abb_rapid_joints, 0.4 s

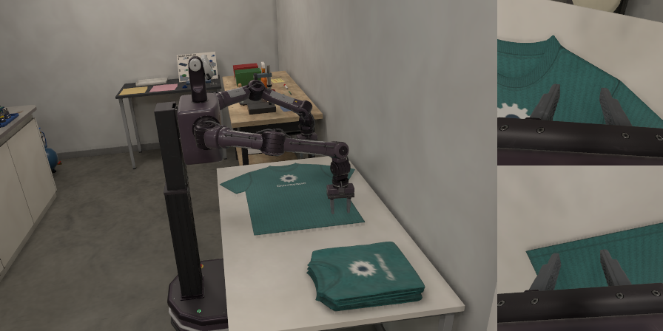R joints 91 35 -113 51 -71 15 26, 616 -351 75, 2 1 -100, -99 13 -2, 56. L joints 97 28 -126 58 -65 22 38, 614 282 76, 0 0 -100, 100 8 0, 56. Torso joints 738. Base. Camera 131 -1911 1048, 6 91 -41, 99 -10 -7
T_ROB_R: MoveAbsJ [91.2,34.9,-113.1,51.1,-71.1,14.7,26.4], vmax, fine, tool0;
T_ROB_R: g_MoveTo 56.1;
T_ROB_L: MoveAbsJ [97.3,27.8,-125.6,58.5,-64.9,21.9,38.2], vmax, fine, tool0;
T_ROB_L: g_MoveTo 56.0;
Set_torso [738.3];
Set_base [0.0,0.0,0.0];

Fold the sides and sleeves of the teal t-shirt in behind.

T_ROB_R: MoveAbsJ [87.5,29.1,-115.9,43.7,-68.6,17.6,18.7], vmax, fine, tool0;
T_ROB_L: MoveAbsJ [91.5,25.3,-124.3,51.1,-63.1,21.4,30.6], vmax, fine, tool0;
Set_torso [736.4];
